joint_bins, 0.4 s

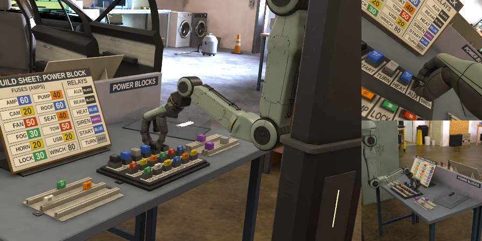R joints -13 -4 114 3 -73 -5, 524 137 52, 1 0 -100, 95 32 1, 21, tips 19 35 148, 31 74 150, 8 75 149, -13 51 68. Torso joints 780. Base. Camera -966 1119 613, 78 -57 -25, -57 -81 8

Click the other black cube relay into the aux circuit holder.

128 128 136 128 120 128 13 128 128 128 128 128 128 128 128 128 128 128 128 128 128 128 128
